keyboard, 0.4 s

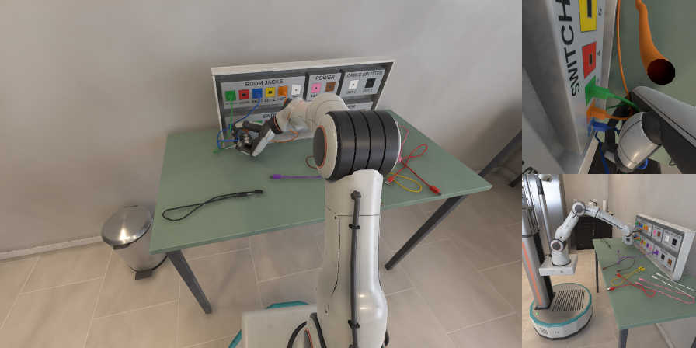R -120 485 728, -96 1 27, 0 100 -2, 0, tips 24 59 152, 27 74 154, 10 62 90, -14 59 80, -31 59 73. Base. Camera 582, 0 70 72, 100 0 0

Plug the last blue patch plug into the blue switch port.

> a2 f5 w2 middle 0 1 -2 ring 0 1 0
